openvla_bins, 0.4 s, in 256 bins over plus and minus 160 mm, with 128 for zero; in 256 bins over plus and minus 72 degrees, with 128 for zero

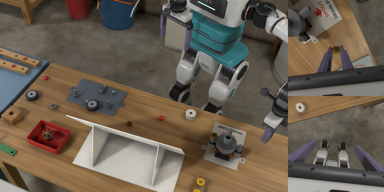R 138 -249 1449, -1 67 74, -71 -53 47, 128. L 488 164 1272, -1 67 74, 72 -51 47, 24. Base. Camera 2002, 1 -67 -74

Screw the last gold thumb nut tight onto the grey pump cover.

128 128 128 128 128 128 255 79 127 102 129 69 63 0 128 128 128
